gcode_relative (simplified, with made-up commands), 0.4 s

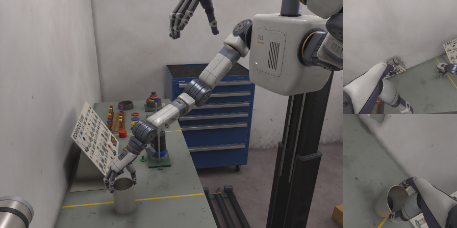R 704 -51 910, 0 0 -100, 100 9 0, 77, tips 15 2 126, 24 94 126, 6 94 125, -10 41 57, -22 41 51. L 532 191 1496, 0 0 -100, -100 0 0, 96, tips 15 12 123, 21 -106 124, 4 -106 125, -13 -107 122, -28 -104 102. Base. Camera 871 873 1589, -34 -86 -39, -93 37 -1

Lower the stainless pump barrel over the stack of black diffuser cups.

T1 G91 G1 X-13.5 Y-15.9 Z40.5 A0.4 B0.1 C2.3 S62.2
T1 M100 (thumb) -1.1 0.6 -0.2
T1 M100 (ring) -0.6 2.4 -1.3
